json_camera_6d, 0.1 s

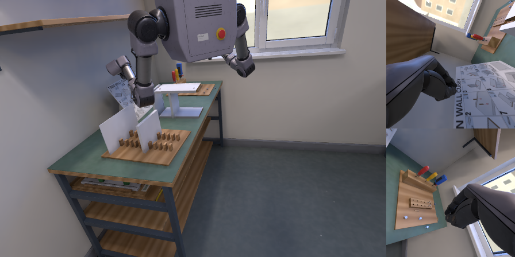R 129 -541 1625, 21 59 78, -62 -54 57, 0, tips 14 41 123, 21 51 125, 5 50 125, -11 51 122, -29 53 110. L -470 -352 1441, -32 38 87, -33 81 -48, 0, tips 14 -38 124, 20 -48 125, 5 -50 124, -11 -51 122, -37 -88 109. Base. Camera 1417, -11 -88 -47
{"right": {"position": [0.129, -0.541, 1.625], "rotation": [-0.758, 0.603, -0.249, -0.618, -0.542, 0.569], "gripper": 0.000, "thumb": [0.014, 0.041, 0.123], "index": [0.021, 0.051, 0.125], "middle": [0.005, 0.050, 0.125], "ring": [-0.011, 0.051, 0.122], "little": [-0.029, 0.053, 0.110]}, "left": {"position": [-0.470, -0.352, 1.441], "rotation": [0.887, 0.440, 0.138, -0.328, 0.812, -0.482], "gripper": 0.000, "thumb": [0.014, -0.038, 0.124], "index": [0.020, -0.048, 0.125], "middle": [0.005, -0.050, 0.124], "ring": [-0.011, -0.051, 0.122], "little": [-0.037, -0.088, 0.109]}, "base": [0.000, 0.000, 0.000]}

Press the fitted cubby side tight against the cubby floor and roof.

{"right": {"position": [0.129, -0.540, 1.625], "rotation": [-0.757, 0.604, -0.248, -0.618, -0.541, 0.570], "gripper": 0.000, "thumb": [0.015, 0.044, 0.123], "index": [0.021, 0.050, 0.125], "middle": [0.005, 0.049, 0.125], "ring": [-0.012, 0.051, 0.122], "little": [-0.029, 0.052, 0.110]}, "left": {"position": [-0.470, -0.352, 1.441], "rotation": [0.888, 0.440, 0.137, -0.328, 0.813, -0.482], "gripper": 0.000, "thumb": [0.015, -0.042, 0.123], "index": [0.020, -0.050, 0.125], "middle": [0.005, -0.049, 0.125], "ring": [-0.012, -0.051, 0.122], "little": [-0.037, -0.088, 0.109]}, "base": [0.005, 0.000, -0.023]}
